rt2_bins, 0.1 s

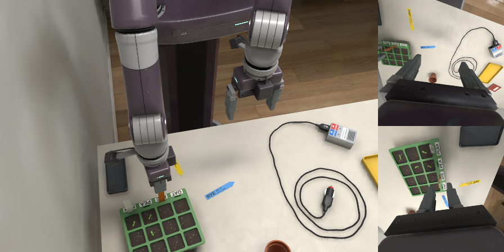R 473 -258 160, 0 1 -100, -100 -5 0, 30. L 414 -9 284, 0 0 -100, 0 100 0, 94. Camera 866 -292 889, -58 17 -80, 29 96 0

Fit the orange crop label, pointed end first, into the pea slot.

0 128 129 128 127 128 128 175 128 128 128 128 128 128 0
